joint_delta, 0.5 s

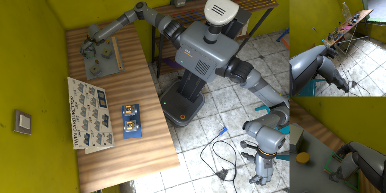R joints -32 81 17 84 71 -40 24, 408 -744 36, 1 -1 -100, 83 -56 2, 65, tips 17 6 124, 27 88 125, 6 87 125, -13 41 61. L joints -14 71 34 130 51 -103 64, 423 508 239, 1 0 -100, -64 -77 0, 96, tips 17 13 122, 29 -106 123, 6 -107 125, -18 -107 121. Torso joints 606. Base. Camera 710 148 1064, -27 -28 -92, -65 75 -3

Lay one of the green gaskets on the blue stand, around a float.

R425508620616588459363486t501503500i500499500m500498500r500500500 L502502501499502499500500 T499 B500500500
